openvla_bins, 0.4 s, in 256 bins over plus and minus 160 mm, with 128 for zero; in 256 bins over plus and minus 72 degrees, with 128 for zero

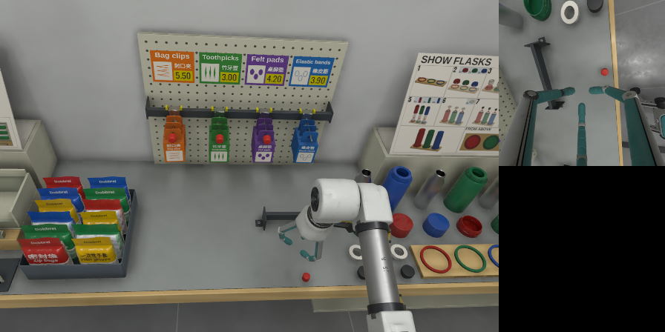R 127 199 971, -11 47 88, -60 67 -43, 33, tips 0 -23 199, 20 12 199, -20 11 199. Base. Camera 925, 9 -69 -72

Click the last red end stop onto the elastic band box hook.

142 164 132 112 128 126 48 128 128 128 128 128 128 128 128 128 128 128 128
